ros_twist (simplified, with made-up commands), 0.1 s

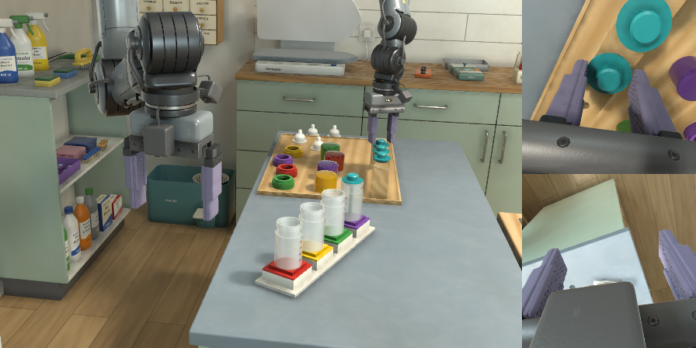R 369 -436 282, 0 0 -100, -94 -35 0, 94. L 188 484 125, 0 0 -100, -63 -78 0, 42. Base. Camera 931 -964 605, -58 74 -35, 78 63 2

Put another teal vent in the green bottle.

right_twist: {linear: {x: 0.000, y: 0.000, z: 0.000}, angular: {x: 0.00, y: 0.00, z: 0.00}}
right_gripper: {position: 0.094}
left_twist: {linear: {x: 0.000, y: 0.002, z: -0.004}, angular: {x: 0.00, y: 0.00, z: 0.00}}
left_gripper: {position: 0.042}
cmd_vel: {linear: {x: 0.000, y: 0.000}, angular: {z: 0.00}}
